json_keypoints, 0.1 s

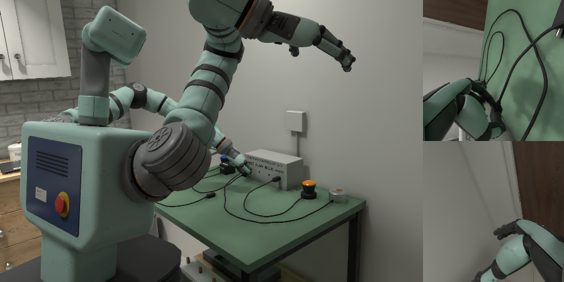R 226 -444 434, 86 -6 -51, -19 -96 -21, 81, tips 13 -10 103, 18 89 104, 3 90 105. L 612 -40 47, 53 -16 -83, 29 96 0, 4, tips 14 -27 91, 16 -49 92, 6 -38 52. Base. Camera -306 -647 424, 75 62 -22, 63 -78 -6
{"right": {"points": [123.4, -437.5, 495.0, 235.8, -396.2, 444.3, 216.9, -492.8, 423.4], "thumb": [12.6, -10.3, 103.3], "index": [17.8, 89.0, 104.3], "middle": [3.4, 89.6, 105.3]}, "left": {"points": [548.7, -21.5, 147.5, 615.5, -28.9, 47.3, 608.6, -51.7, 47.3], "thumb": [14.4, -27.0, 90.8], "index": [15.9, -48.7, 92.3], "middle": [5.7, -38.1, 52.3]}, "base": [0.0, 0.0, 0.000]}

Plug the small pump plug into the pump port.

{"right": {"points": [123.2, -437.5, 495.1, 235.6, -396.1, 444.3, 216.7, -492.7, 423.4]}, "left": {"points": [569.9, -29.1, 140.1, 637.1, -38.4, 40.6, 631.4, -57.6, 40.6], "thumb": [17.4, -48.5, 77.1], "index": [19.5, -27.9, 76.2], "middle": [5.8, -38.1, 52.2]}, "base": [-0.1, 0.0, 0.000]}
